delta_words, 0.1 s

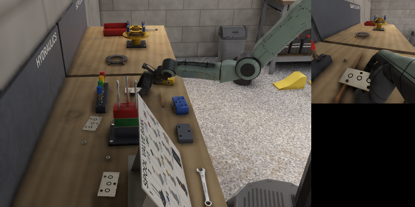R -87 724 1377, -56 83 -3, -5 0 100, 38, tips 21 17 138, 20 95 139, 8 53 90, -14 48 80. Base. Camera 733, 0 50 87, 100 -1 0

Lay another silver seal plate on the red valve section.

R right 2 down 3 tipaway 0 close 4t500504494i501497494m500500500r500500500 B500500500
